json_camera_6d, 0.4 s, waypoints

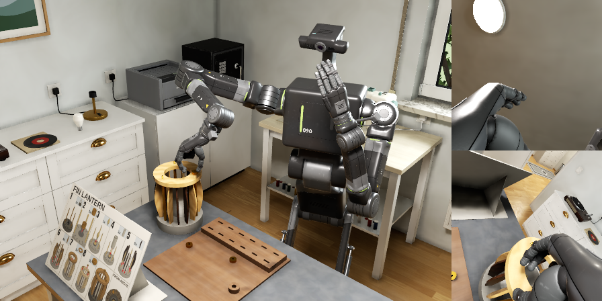R -123 64 1622, 0 90 44, -100 -3 5, 35, tips 15 22 124, 24 72 125, 6 72 125, -10 40 66, -21 39 60. L 329 -246 1478, -34 -81 47, 22 42 88, 96, tips 15 12 123, 21 -106 124, 4 -106 125, -13 -107 122, -28 -104 102. Base. Camera 1885, 0 -90 -44
{"right": {"position": [-0.123, 0.064, 1.622], "rotation": [-0.056, 0.441, -0.896, -0.998, -0.025, 0.050], "gripper": 0.035, "thumb": [0.015, 0.022, 0.124], "index": [0.024, 0.072, 0.125], "middle": [0.006, 0.072, 0.125], "ring": [-0.010, 0.040, 0.066], "little": [-0.021, 0.039, 0.060]}, "left": {"position": [0.329, -0.246, 1.478], "rotation": [0.914, -0.404, -0.033, 0.216, 0.417, 0.883], "gripper": 0.096, "thumb": [0.015, 0.012, 0.123], "index": [0.021, -0.106, 0.124], "middle": [0.004, -0.106, 0.125], "ring": [-0.013, -0.107, 0.122], "little": [-0.028, -0.104, 0.102]}, "base": [0.000, 0.000, 0.000]}

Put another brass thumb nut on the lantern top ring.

{"right": {"position": [-0.128, 0.134, 1.575], "rotation": [0.077, 0.440, -0.895, -0.997, 0.034, -0.069], "gripper": 0.036, "thumb": [0.015, 0.021, 0.124], "index": [0.023, 0.072, 0.125], "middle": [0.006, 0.072, 0.125], "ring": [-0.010, 0.040, 0.066], "little": [-0.021, 0.039, 0.060]}, "left": {"position": [0.328, -0.244, 1.475], "rotation": [0.911, -0.412, -0.030, 0.218, 0.418, 0.882], "gripper": 0.096, "thumb": [0.015, 0.012, 0.123], "index": [0.021, -0.106, 0.124], "middle": [0.004, -0.106, 0.125], "ring": [-0.013, -0.107, 0.122], "little": [-0.028, -0.104, 0.102]}, "base": [0.000, 0.000, 0.000]}
